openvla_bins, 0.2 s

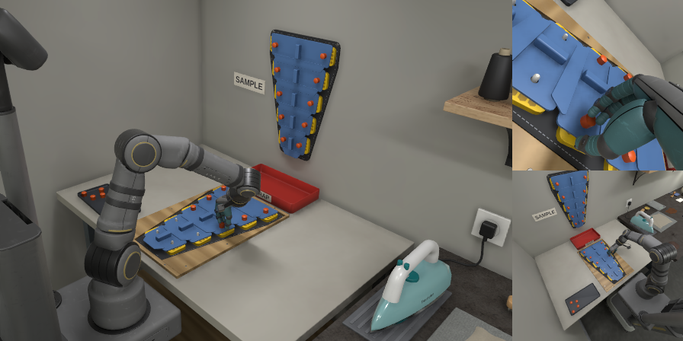R -95 155 1399, -5 88 47, -51 -42 75, 25, tips 13 20 105, 18 58 105, 4 58 105. Base. Camera 809, 4 -90 -44

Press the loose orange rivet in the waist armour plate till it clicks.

119 113 127 128 128 128 116 128 128 128 128 129 127 128 130 128 128 128 128
